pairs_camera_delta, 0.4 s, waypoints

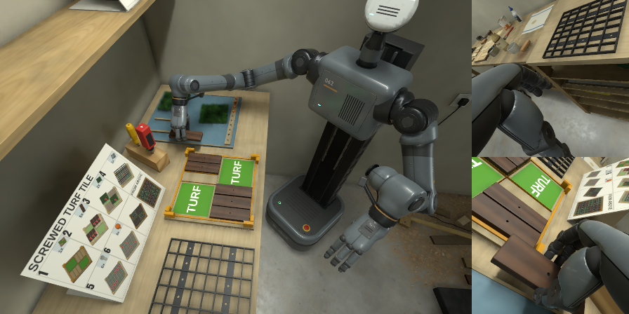R -228 -107 1083, 2 56 83, -17 81 -55, 43, tips 17 17 123, 26 76 124, 6 77 124, -14 43 57. L 312 254 689, 0 64 77, 77 -49 40, 96, tips 17 13 122, 29 -106 123, 6 -107 125, -18 -107 121. Base. Camera 1726, 0 -63 -77

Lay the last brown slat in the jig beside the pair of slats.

R: position x=+60 y=+122 z=-97 rotation rx=+5.5 ry=-0.9 rz=-1.8 grip=-15 thumb thumb_x=+1 thumb_y=+13 thumb_z=-2 index index_x=-1 index_y=-8 index_z=-1 middle middle_x=+0 middle_y=-6 middle_z=-2 ring ring_x=+0 ring_y=+0 ring_z=+0 | L: position x=+0 y=+0 z=+0 rotation rx=+0.0 ry=+0.0 rz=+0.0 | base forward=+0 left=+0 turn_left=+0.0
